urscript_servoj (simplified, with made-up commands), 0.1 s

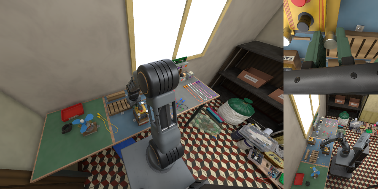R joints -1 19 124 0 37 166, 426 9 151, 0 0 -100, -26 96 0, 20. Torso joints 517. Base. Camera 12 134 763, 61 -27 -75, -41 -91 0
servoj([-0.0261, 0.3248, 2.1690, -0.0039, 0.6498, 2.9042])
rq_move(200)
set_torso([0.517])
set_base([0.000, 0.000, 0.0000])

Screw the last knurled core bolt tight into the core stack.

servoj([-0.0263, 0.3227, 2.1687, -0.0041, 0.6521, 2.8872])
rq_move(184)
set_base([0.000, 0.000, 0.0001])
